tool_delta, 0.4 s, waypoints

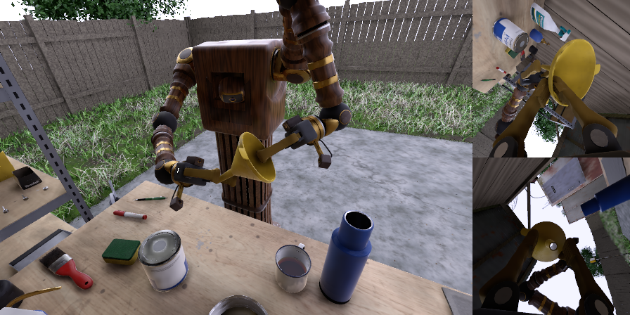R -48 289 390, 80 -26 -54, 56 64 52, 45. L 45 254 418, -89 26 -39, 15 -64 -76, 1. Camera 590, -3 52 85, 100 6 0

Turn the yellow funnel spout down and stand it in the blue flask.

R500501452500500500500 L508509491503505504499
